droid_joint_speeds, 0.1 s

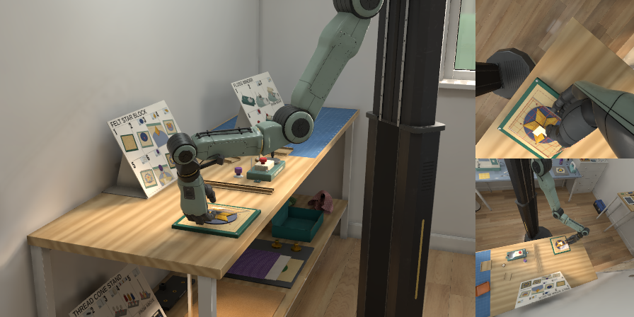R joints 2 24 66 -19 -108 -51, 501 -107 80, -62 -63 -46, 31 35 -89, 22, tips 20 40 148, 28 81 150, 5 80 150, -16 80 146. Torso joints 794. Base. Camera 1136 1503 746, -39 -87 -29, -91 41 0

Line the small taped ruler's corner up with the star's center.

[0.02, -0.01, 0.05, -0.01, -0.02, -0.03, 0.77, 0.000, 0.000, 0.000, 0.000, -0.023, -0.001, 0.000, 0.000, 0.000, 0.000, 0.000, 0.000, 0.000, 0.000, 0.000, 0.00]
